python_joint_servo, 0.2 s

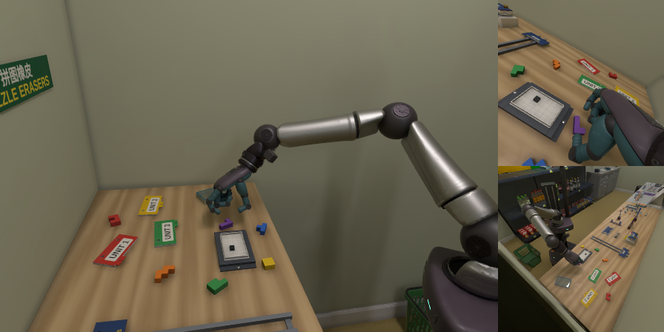R joints 41 58 64 72 -19 48 -28, 663 52 42, -13 23 -96, 79 62 4, 31, tips 16 16 107, 16 79 107, 6 44 74, -10 41 66, -21 39 60. Torso joints 546. Base. Camera 361 713 512, 32 -85 -41, -93 -37 4
arm.servo_j([0.713, 1.008, 1.122, 1.256, -0.326, 0.842, -0.497])
arm.gripper.move(0.031)
arm.move_thumb(0.016, 0.016, 0.107)
arm.move_index(0.016, 0.079, 0.107)
arm.move_middle(0.006, 0.044, 0.074)
arm.move_ring(-0.010, 0.041, 0.066)
arm.move_little(-0.021, 0.039, 0.060)
torso.move(0.546)
base.move(0.000, 0.000, 0.000)

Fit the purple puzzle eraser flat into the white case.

arm.servo_j([0.662, 1.161, 1.175, 1.022, -0.267, 1.129, -0.636])
arm.gripper.move(0.030)
arm.move_thumb(0.015, 0.016, 0.107)
arm.move_little(-0.021, 0.040, 0.059)
